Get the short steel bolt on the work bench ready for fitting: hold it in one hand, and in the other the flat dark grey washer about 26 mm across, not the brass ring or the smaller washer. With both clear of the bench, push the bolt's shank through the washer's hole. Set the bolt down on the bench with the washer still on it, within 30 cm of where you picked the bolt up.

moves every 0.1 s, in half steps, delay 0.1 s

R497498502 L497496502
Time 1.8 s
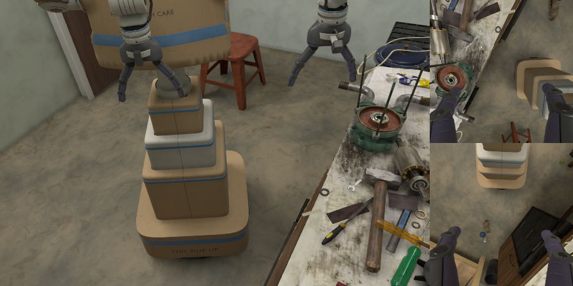C543 R446621426500600500600500501126t500426646i500574647e396541449 L550622431500600500400500499126t500575646i500426647e565536482

L499496503500498500500
L501496504498494504500
L504496507495486511500e512506518
L507496507494474516500e519508533
L506496508491466523500e528516542
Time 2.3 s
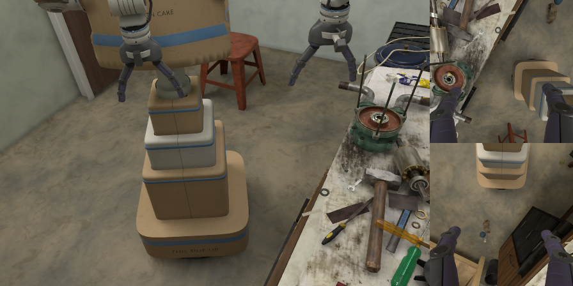C543 R446622426500600500600500501126t500426646i500574647e396541449 L551622431497600498400496494126t500575646i500426647e567536484

L504498509490458533500e536526555
L496500508492454542500e541536562
L484502506492452549500e544550562
L469502501493454555500e543562558
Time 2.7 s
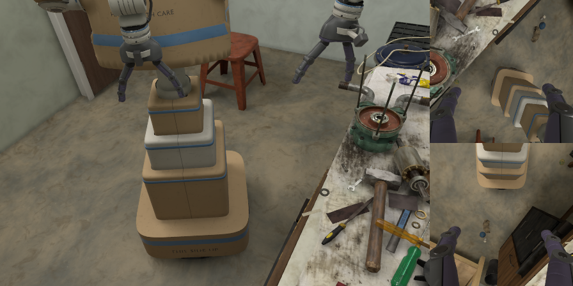C543 R446621426500600500600500501126t500426646i500574647e396541449 L551622432476596488409473467126t500575646i500426647e574541496

L453500495496460563500e539574548
L438496490501466567500e536582536
L426490487504474567500e530588521
L416482486505482566500e523588506
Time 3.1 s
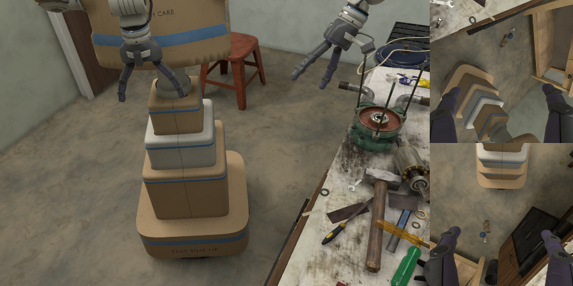C543 R446622426500600500600500501126t500426646i500574647e396541449 L541622430442577474443439445126t500575646i500426647e582556507

L409474486509490564500e519586492
L410468488512498557500e514576478
L412464494513506552500e508564468
L424464498512510543500e503552465
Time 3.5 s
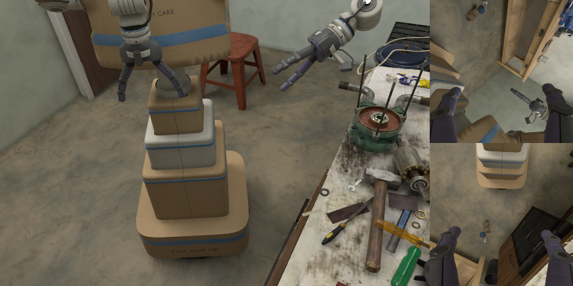C543 R446621426500600500600500501126t500426646i500574647e396541448 L523616427416546472480425437126t500575646i500426647e586573506

L436468502510510534500
L447472504508510526500
L463480505506508516500
L479488504503504508500
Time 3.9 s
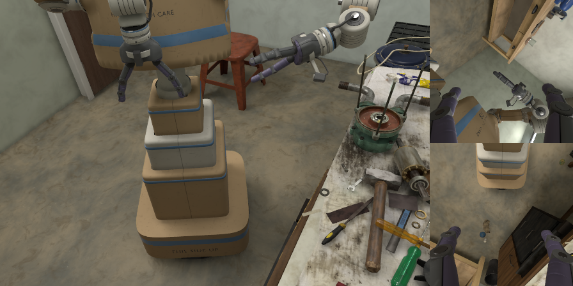C543 R446621426500600500600500501126t500426646i500574647e396541449 L508609426405525481494427432126t500575646i500426647e586582500

hold
hold
hold
hold
L498496504
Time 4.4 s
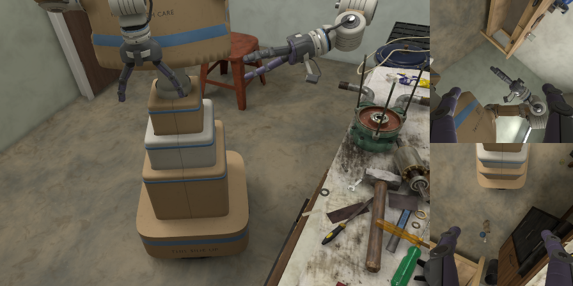C543 R446621426500600500600500501126t500426646i500574647e396541449 L506608427404522484495428431126t500575646i500426647e586583498

L496494505
hold
hold
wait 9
R499498503499500498500t500501500i500499500 L500498500t500499500i500501500
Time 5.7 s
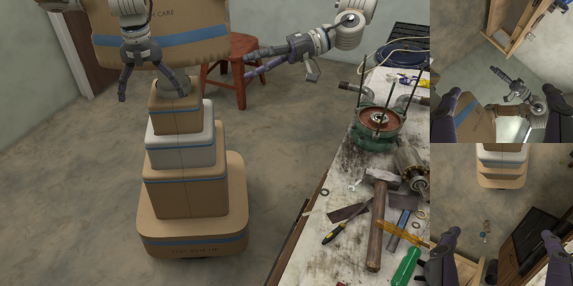C543 R446621426500600500600500501126t500426646i500574647e396541449 L506608427404522483495427431126t500575646i500426647e586583499

R504502502498502494500t500512500i500488500 L508508494503500493500t500488500i500512500
R511506502496504491500 L518520488505500482500
R519510499494506484500t500511500i500489500 L532536476509498470500t500489500i500511500
R526514500493506478500t500507499i500490499 L546550467511498459500t500493499i500510499
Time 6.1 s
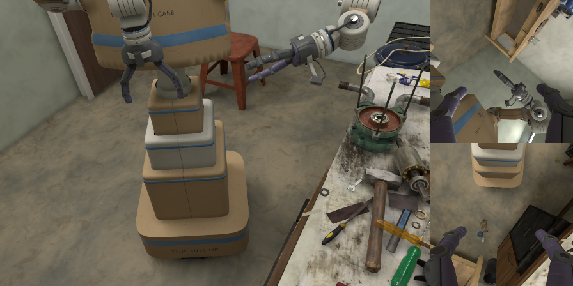C543 R448623426505600498600495499109t500436646i500563647e394542447 L509611425406530484490430429110t500564646i500437647e586584497

R533520500492508469500t500506500i500489500 L559566459513496448500t500494500i500511500
R539524498491510465500t500505500i500489500 L564576455516496441500t500495500i500511500e472502403
R548528497491512458500t500506500i500488500 L567582453517496436500t500494500i500512500e467476400
R554532498491514453500t500507500i500489500 L571584451517496431500t500493500i500512496e461458401
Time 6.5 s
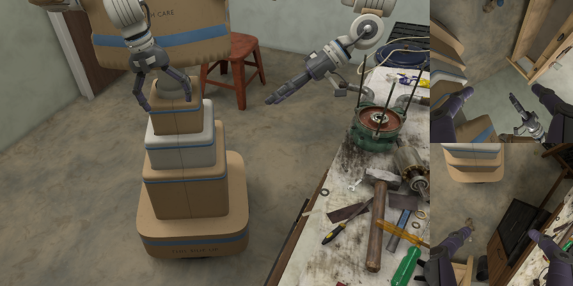C543 R457627424526596492596474494091t500444646i500551647e387547442 L522627415423562486470445422091t500557646i500448647e582588483

R557532498491514451500t500508500i500489500 L572584450517496431500t500492500i500512492e451454405
R557532498491514451500t500508500i500488500 L572584450515494432500t500492500i500513485e446456411
R558534497491512451500t500508500i500488500 L573586447514492431500t500492498i500512487e436458411
R555532497494510451500t500508500i500488500 L569586449511492433500t500492495i500511492e428468416
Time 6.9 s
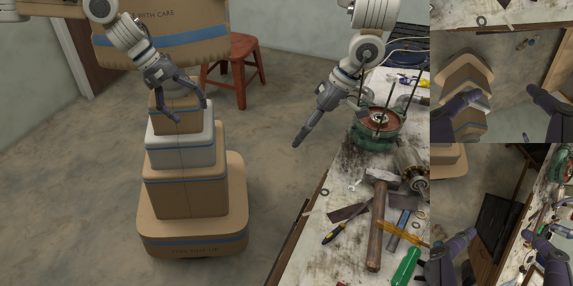C543 R470634423555581482581442487068t500453646i500538647e379561435 L538646405459591494453473416065t500547646i500465636e573580464

R554532498495510453500t500508500i500488500 L562590456509494441500t500492492i500509497e424484421
R547530498495508460500t500510500i500495500 L549590465505494453500t500490488i500505499e428510435
R540526500496506464500t500512500i500494500 L533588478502496467500t500489488i500504499
R531520499497506471500t500512500 L517578489499498481500t500491492
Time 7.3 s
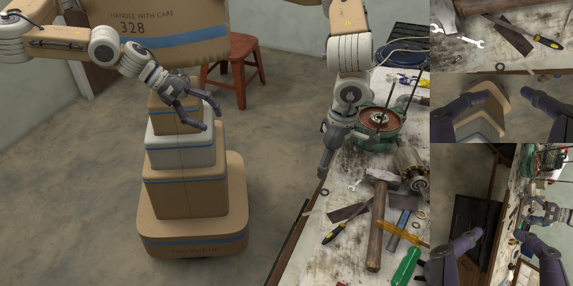C543 R481641422576561476559421484047t500464646i500527647e375580432 L551665396494600500451497413044t500535636i500475631e559577449

R523516499497504478500t500503499i500494498 L506560498t500493496i500501500
R516510499496502483500t500513496i500479493 L500536500t500494499
R508504502t500505499i500493498 L499516503t500504504i500504499
R501500502499500496500t500515496i500483494 Lt500498500i500501500
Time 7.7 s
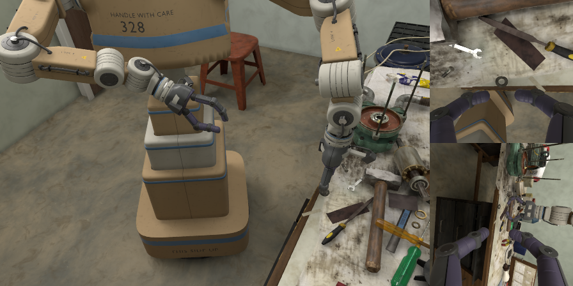C543 R486644421583549473546413484023t500475644i500515644e374593433 L553677395499600500452500412034t500526630i500476631e554584445

Rt500498502i500511504 Lt500498499i500499500
L497496502i500498500
R497496502i500514504
hold
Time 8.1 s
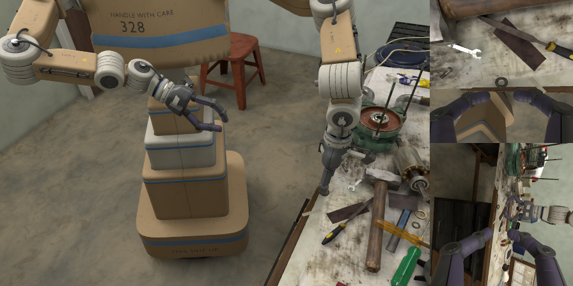C543 R487644421583548473545412484026t500477645i500520646e373595433 L552677395499600500452500412032t500525630i500476630e554584445

L498500504
L496504505
L496506505
L496508505
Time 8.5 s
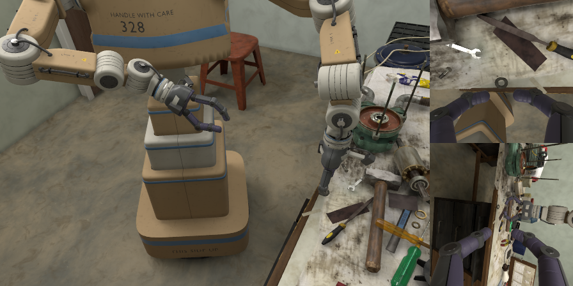C543 R486644421583548473545412484031t500476646i500524646e373594433 L552678395499600500452500412032t500525630i500476630e554585445

L496508505
L497508502
L497508502
L498508504
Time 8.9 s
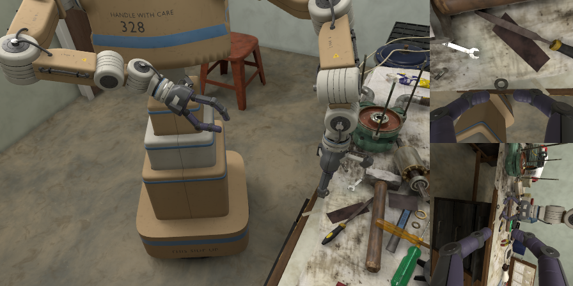C543 R486644421583548473545412484031t500476646i500524646e373594433 L552681395499600500452500412032t500525630i500476630e553586445

L499508506501500497500
L498508504
L498508504
L498508504
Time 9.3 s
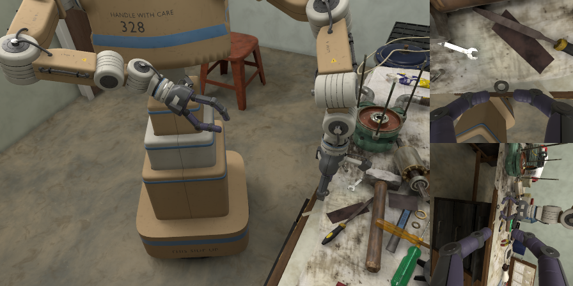C543 R486644421583548473545412484031t500476646i500524646e373594433 L552683395501600500452501412032t500525630i500476630e552588444

L498508504
L497508502
L497508502
L498508504
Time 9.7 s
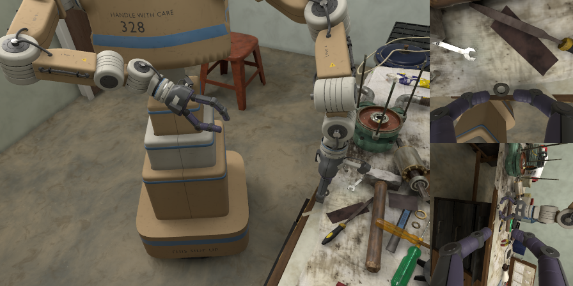C543 R486644421583548473545412484031t500476646i500524646e373594433 L552686395500600500452501412032t500525630i500476630e551589444

L501508504
L499508503
L498508504
L498508504
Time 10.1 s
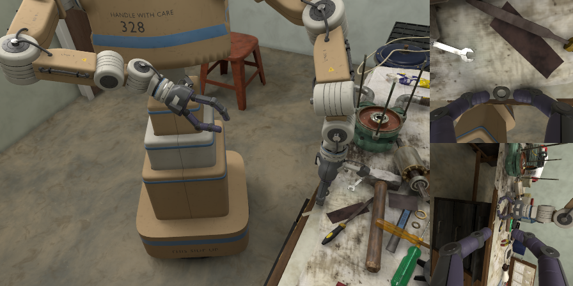C543 R486644421583548473545412484031t500476646i500524646e373594433 L552688395500600500452501412032t500525630i500476630e550591443

L498494504t500501501
Lt500498500i500505499
Lt500495498i500510497
Lt500492497i500513495
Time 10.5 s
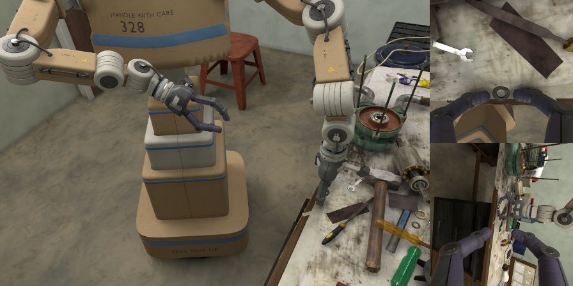C543 R487644421583548473545412484031t500476646i500524646e373594433 L552688395500600500452501412030t500524630i500478629e550591443

Lt500493497
Lt500496499i500505498
L498496504t500500503i500500505
L497496507t500500503i500499505
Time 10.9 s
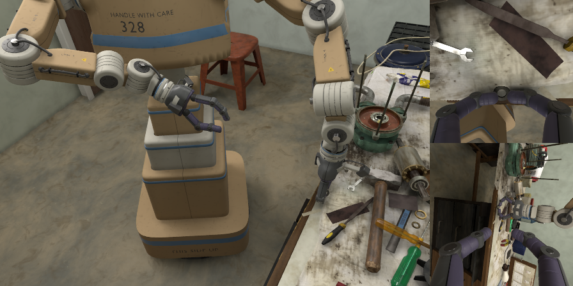C543 R486644421583548473545412484031t500476646i500524646e373594433 L552688395501600500452501412011t500516627i500488625e550591443

L496496508t500498503i500500505
Lt500496502i500503502
Lt500495501i500504501
Lt500496501i500504501
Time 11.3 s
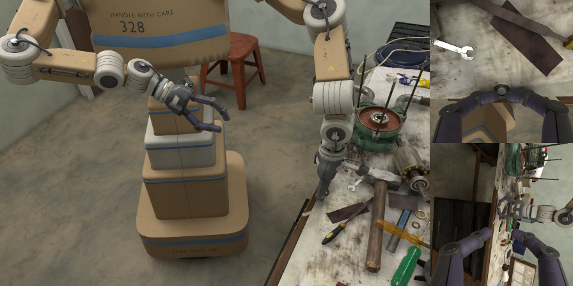C543 R486643421583548473545412484031t500476646i500524646e373594433 L552687396501600500452500413008t500514630i500489630e551591444

Lt500496500i500505500
Lt500497500
Lt500497500i500504500
Lt500497501
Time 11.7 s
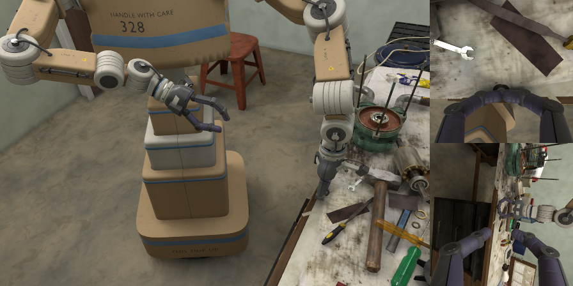C543 R486644421583548473545412484031t500476646i500524646e373594433 L552687396500600500452500413000t500509629i500494630e551591444

Lt500497501
L498496504t500511501i500487501
L499494506t500524501i500479500
Lt500527501i500479500
Lt500522500
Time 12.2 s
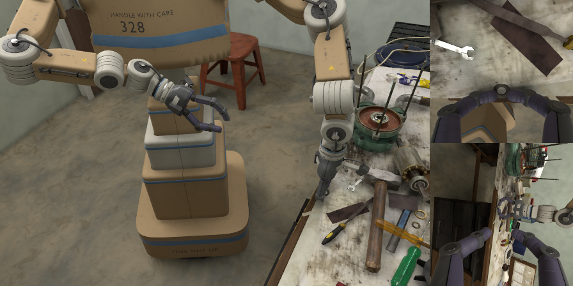C543 R487644421583548473545412484031t500476646i500524646e373594433 L552687396501600500452501413023t500522631i500482631e551590444

Lt500504500i500494500
Lt500495500i500499500
Lt500491500
Lt500494499
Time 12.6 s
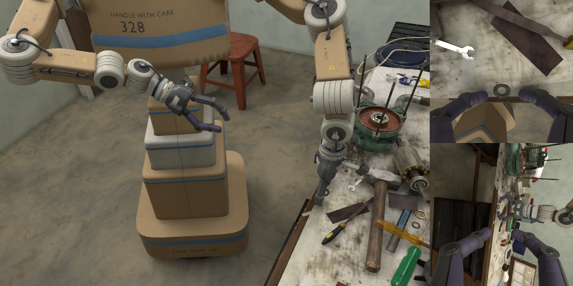C543 R486644421583548473545412484031t500476646i500524646e373594433 L552687396501600500452501412041t500531631i500473631e551590444

hold
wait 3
L498494504
hold
hold
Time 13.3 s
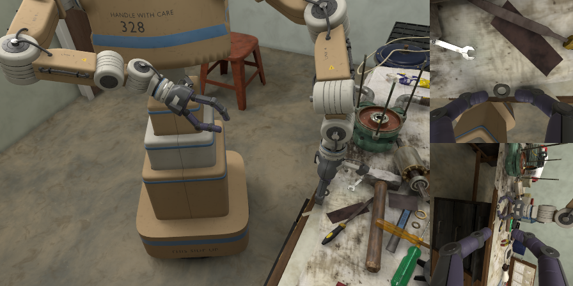C543 R486644421583548473545412484031t500476646i500524646e373594433 L552687396500600500452501413037t500527630i500474631e551590444

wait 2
L499498503
L501498502
hold
L499498503
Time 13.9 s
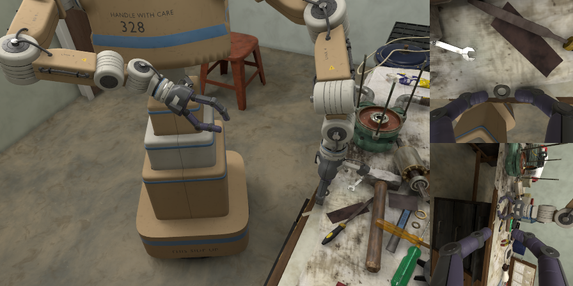C543 R486644421583548473545412484031t500476646i500524646e373594433 L552687396501600500452501412037t500527630i500474631e551590444

hold
hold
L498496504
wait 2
L498498504
L498500504
L498500504
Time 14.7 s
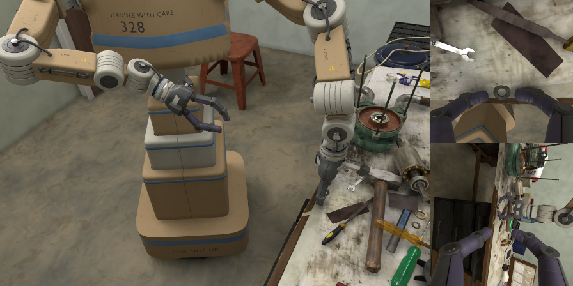C543 R486644421583548473545412484031t500476646i500524646e373594433 L552688396500600500452501412037t500527630i500474631e551591444

L498500504
hold
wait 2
Lt500497500i500505500
hold
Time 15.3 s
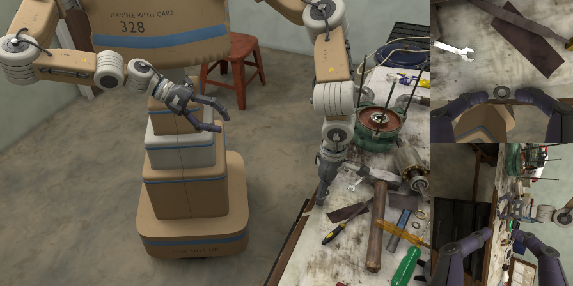C543 R486644421583548473545412484031t500476646i500524646e373594433 L552688396501600500452501412037t500527630i500474630e551591444

Lt500497500
Lt500497500i500505500
Li500504501
Lt500497501i500504501
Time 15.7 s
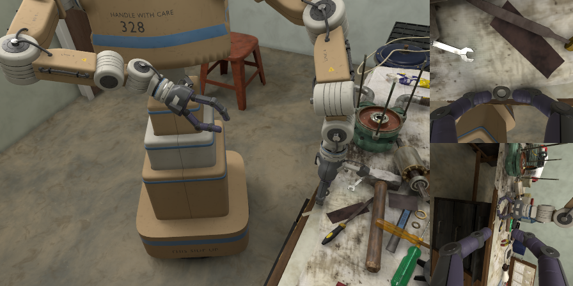C543 R486644421583548473545412484031t500476646i500524646e373594433 L552688396500600500452500413027t500523629i500479630e551591444

Lt500497501i500504501
Lt500497500i500505500
Lt500496500i500505500
Lt500501500i500501500
L498498504t500499499i500504498
Lt500498498i500505497
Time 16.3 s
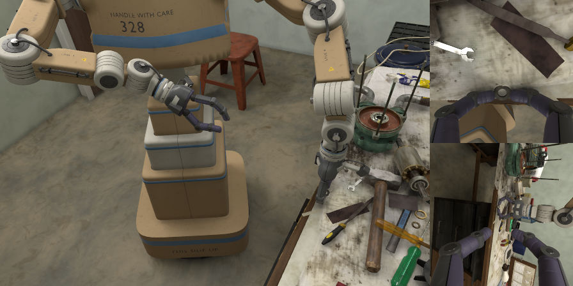C543 R486644421583548473545412484031t500476646i500524646e373594433 L552688396500600500452500412020t500520630i500483631e551591444

Lt500496499i500506498
hold
hold
Lt500497499
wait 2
Rt500505500i500495500 L498490504
L498480504
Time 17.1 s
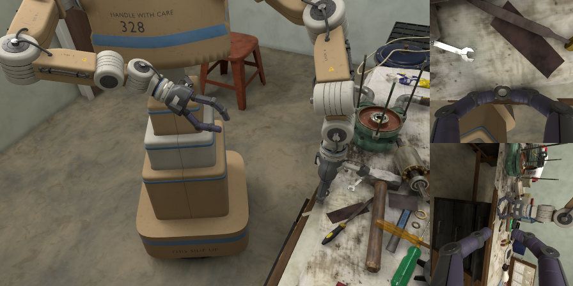C543 R486644421583548473545412484031t500476646i500524646e373594433 L552688396501600500452501412020t500520630i500484631e551591444

Rt500505500 L499464503
Rt500505500i500495500 L493448504499498503500
Rt500502500i500498500 L476434514503484508500
Rt500508497i500488496 L454430525506466513500
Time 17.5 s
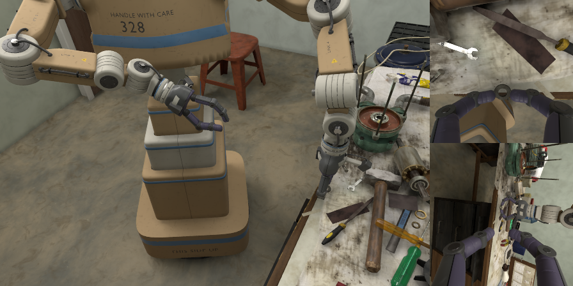C543 R486644421583548473545412484020t500482646i500519646e373594433 L552682396500600500452500412020t500521630i500484631e553587445

Rt500501500i500498500 L432436535512452518500
Rt500510496i500485494 L418450540515442523500e513476508
Rt500497501i500503501 L413458543520438523500e509476506
Rt500507497i500489496 L414458545523438523500e513480508
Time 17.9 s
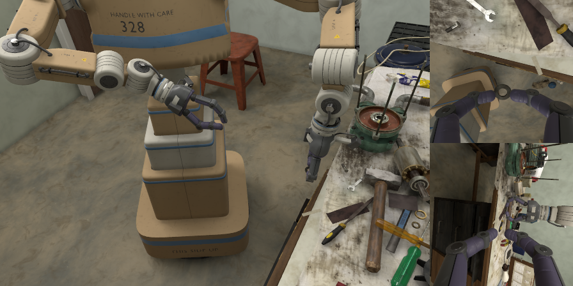C543 R486644421583548473545412484008t500487645i500512645e373594433 L539670402487599504481502402020t500521630i500484631e558581448

Rt500495503i500507504 L412458544527438523500e507492507
Rt500497502i500506503 L412460544529438522500e510500508
L412460544532440519500e506500508
L410458545534444518500e504504507
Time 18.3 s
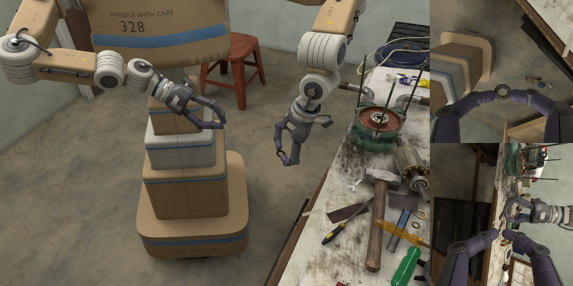C543 R486643421583548473545412484007t500487645i500511646e373594433 L521661410469594511524519405020t500521630i500484631e561578451

L414458540527458516500
L425462535518472509500
L446472526
L467482515504496502500
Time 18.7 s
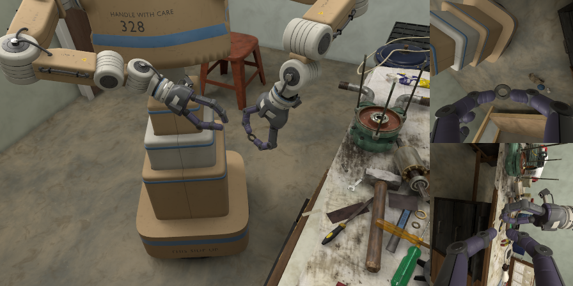C543 R486644421583548473545412484013t500485646i500515647e373594433 L504653418456588516549538422020t500521630i500484631e563579452

L481490508
hold
hold
hold
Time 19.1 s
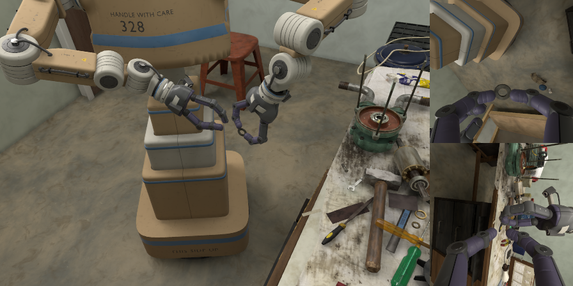C543 R486644421583548473545412484013t500485646i500515647e373594433 L499651420455588516550540423020t500521630i500484631e563579452

hold
hold
R495494503 L498498501
hold
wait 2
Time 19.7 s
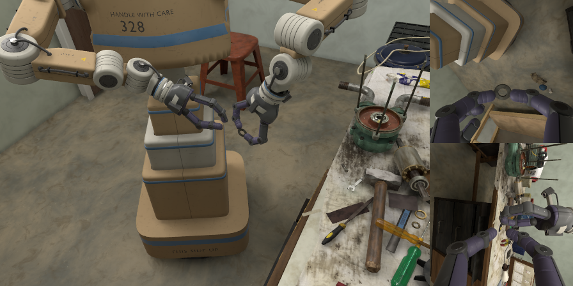C543 R486643422583548473545412484013t500485646i500515647e373594433 L499651420454587517550540423020t500521630i500484631e563579452

R509504499
R523512495
R533520492
R539524491
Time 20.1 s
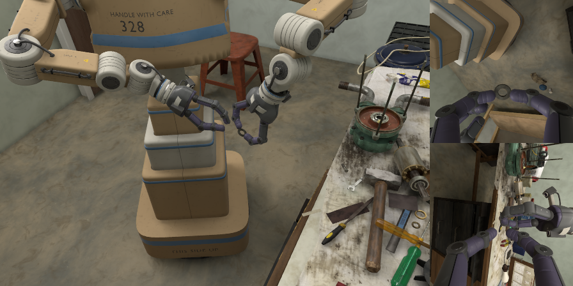C543 R489645421583548473545412484013t500485646i500515647e375595433 L499652420455588517550540423020t500521630i500484631e563579452

R537522490
R527516494
R513508498
R503500501
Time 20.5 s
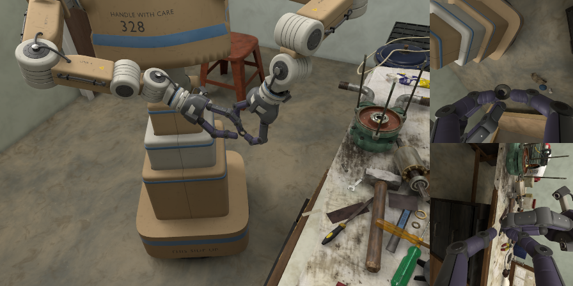C543 R496650418583548473545412484013t500485646i500515647e383599435 L500652420455587517550540423020t500521630i500484631e563579452

hold
hold
Rt500505500i500495500
hold
R498498501t500505500i500495500
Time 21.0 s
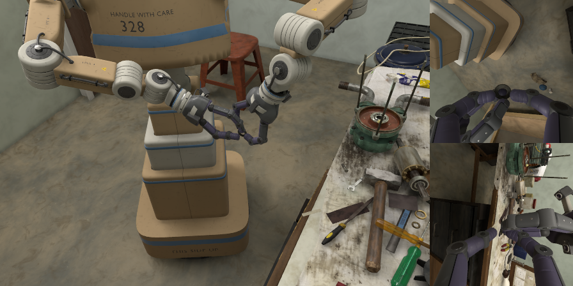C543 R497650418583548473545412484012t500486646i500515647e384600435 L499652420454587517550540423020t500521630i500484631e562579452

Rt500505500i500494500
Rt500505500i500495500
Rt500505500i500494500
Rt500502499i500496498
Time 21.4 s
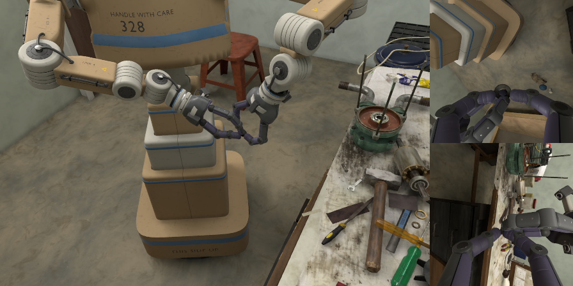C543 R497650418583548473545412484000t500492646i500509647e384600435 L499652420454587517550540423020t500521630i500484631e563579452

Rt500505497i500491495
Ri500490494
Rt500508496i500489495
hold
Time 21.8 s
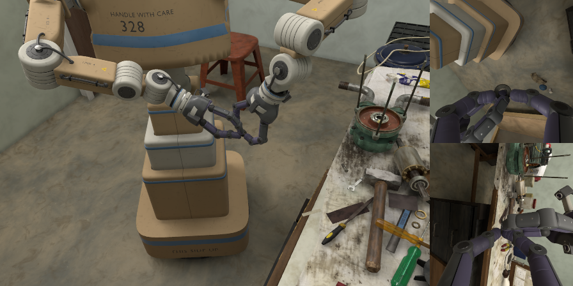C543 R497650418583548473545412484000t500492646i500507646e384600435 L499651420454587517550540423020t500521630i500484631e563579452

Rt500507497i500490496
hold
hold
Lt500498499i500503498
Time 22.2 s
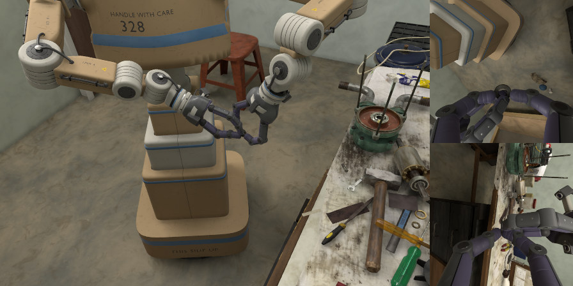C543 R497650418583548473545412484000t500493646i500507646e384600435 L499652420454587517550540423020t500521630i500484631e563579452

Lt500501500i500501500
Lt500502500i500498500
Lt500505500i500495500
Lt500504500i500494500
Lt500502500i500494500
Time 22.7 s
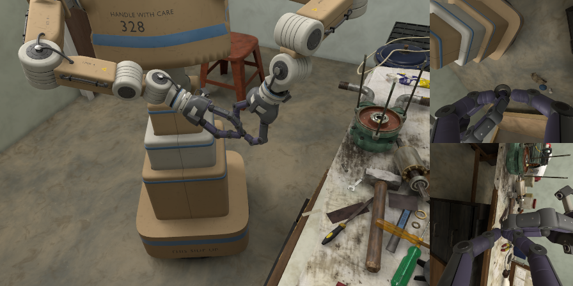C543 R497650418583548473545412484000t500493646i500507646e384600435 L499652420454587517550540423023t500523630i500483631e563579452

Lt500499500
hold
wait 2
L501494502
L508486502
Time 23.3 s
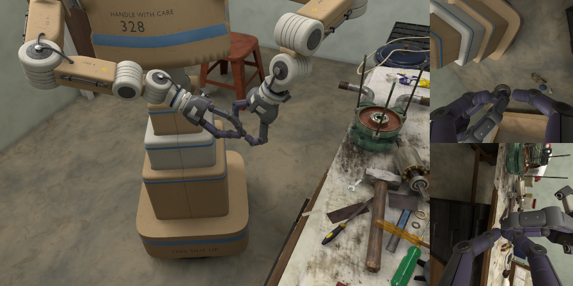C543 R497650418583548473545412484000t500493646i500507646e384600435 L499652420454587517550540423030t500524630i500477631e563579452

L527484501
L550488500500498500500
L575502498504486492500e520482520
L592518494508468480500e513478520
